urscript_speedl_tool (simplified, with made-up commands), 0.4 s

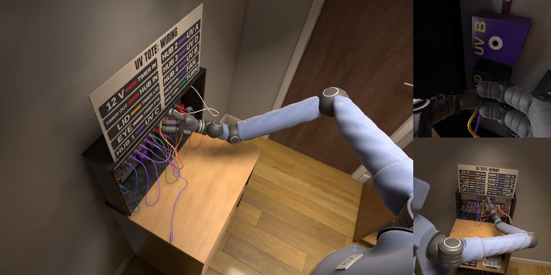R -154 840 736, -96 -28 -5, -29 94 17, 0, tips 0 -11 158, 15 2 158, -15 7 159. Base. Camera 1132, 5 79 61, 100 -7 0

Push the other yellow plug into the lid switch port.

speedl(in_tool([-0.011, -0.005, -0.021, 0.00, 0.00, 0.00]), a=5)
rq_move(242)
set_thumb([0.000, -0.031, 0.010])
set_index([0.000, 0.030, 0.007])
set_middle([0.000, 0.030, 0.007])
set_base([0.000, 0.000, 0.003])
